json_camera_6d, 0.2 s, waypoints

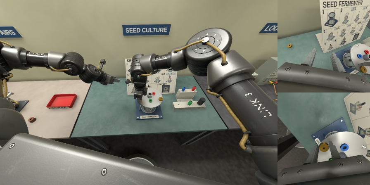R 7 47 638, 0 64 77, 24 -74 62, 34. L -169 -94 656, 36 -1 93, 86 39 -33, 49. Base. Camera 686, 0 -65 -76
{"right": {"position": [0.007, 0.047, 0.638], "rotation": [-0.971, -0.181, 0.158, 0.240, -0.744, 0.623], "gripper": 0.034}, "left": {"position": [-0.169, -0.094, 0.656], "rotation": [0.360, -0.921, -0.147, 0.860, 0.388, -0.332], "gripper": 0.049}, "base": [0.000, 0.000, 0.000]}

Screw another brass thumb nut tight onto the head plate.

{"right": {"position": [0.008, 0.047, 0.638], "rotation": [-0.981, 0.150, -0.122, -0.193, -0.752, 0.630], "gripper": 0.023}, "left": {"position": [-0.168, -0.094, 0.656], "rotation": [0.360, -0.921, -0.146, 0.860, 0.389, -0.332], "gripper": 0.049}, "base": [0.000, 0.000, 0.000]}
